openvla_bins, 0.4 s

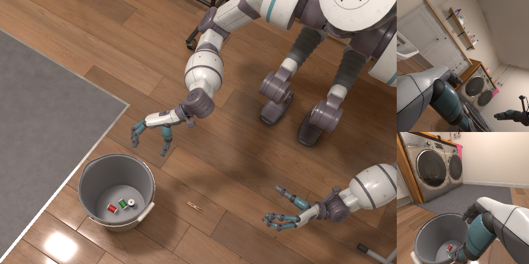R -177 54 1667, -31 83 46, -94 -34 -2, 83, tips 21 6 153, 30 110 155, 6 110 154. L 273 256 1655, -91 -40 13, 37 -62 69, 119, tips 21 13 152, 30 -130 154, 6 -130 154. Camera 1913, 8 -45 -89

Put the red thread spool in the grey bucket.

done
